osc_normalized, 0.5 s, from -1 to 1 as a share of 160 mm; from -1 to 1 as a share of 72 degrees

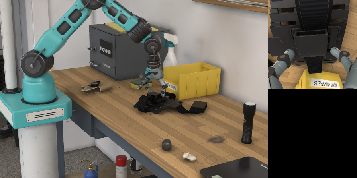R 457 -274 71, 16 9 -98, -38 92 2, 60, tips 0 -38 122, 19 82 112, 0 37 123, -19 85 110. Camera -537 -1848 667, 47 83 -30, 87 -49 1

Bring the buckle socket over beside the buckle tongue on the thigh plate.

[-0.006, -0.001, -0.007, 0.001, -0.001, 0.007, 0.11, 0.000, 0.040, 0.000, 0.000, 0.013, -0.008, 0.000, -0.049, 0.000, 0.000, 0.000, 0.000]
